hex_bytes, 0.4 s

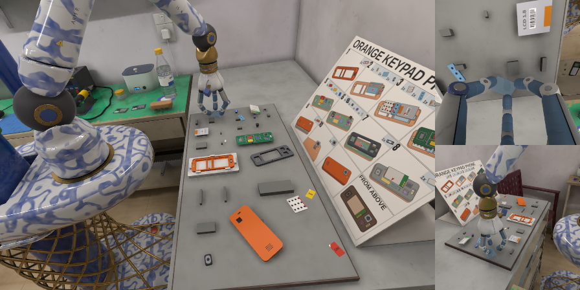R -62 412 712, -1 100 -1, -82 -1 57, 32, tips 0 -29 145, 19 11 144, -19 11 144. Base. Camera 453, -8 63 77, 99 12 0

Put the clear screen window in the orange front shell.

77283483F7F77FD72EB9080078384590C8A38886F58A0884800800800
